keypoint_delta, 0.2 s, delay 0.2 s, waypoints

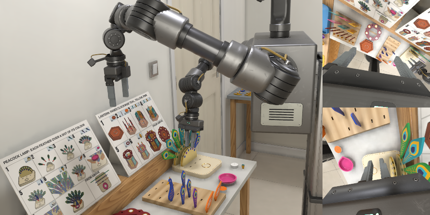R 92 664 1542, -11 98 -15, -84 -1 54, 20. L -168 326 1202, 0 100 0, 27 0 96, 110. Base. Camera 1571, -2 29 96, 100 6 0

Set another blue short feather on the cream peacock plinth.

R479510438508503512508503511 L499500499500501500500501500 B500500500
